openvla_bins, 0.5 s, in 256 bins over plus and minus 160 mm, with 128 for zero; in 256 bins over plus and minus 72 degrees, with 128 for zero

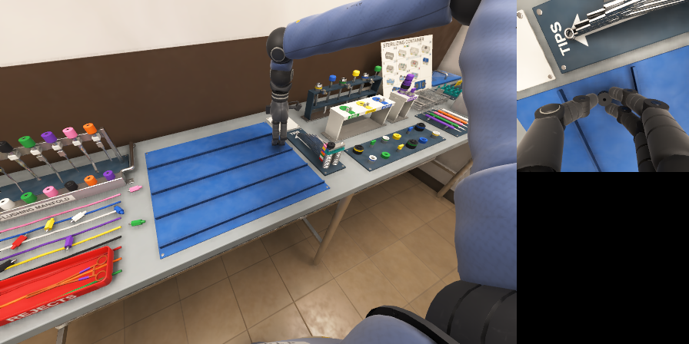R 78 -139 873, 0 71 70, 8 70 -71, 14, tips 0 -19 176, 15 19 178, -15 15 178. Base. Head -14 44. Camera 538, 0 -71 -70

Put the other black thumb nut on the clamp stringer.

128 113 113 128 128 128 0 128 129 127 128 127 127 128 127 127 128 128 128 128 128
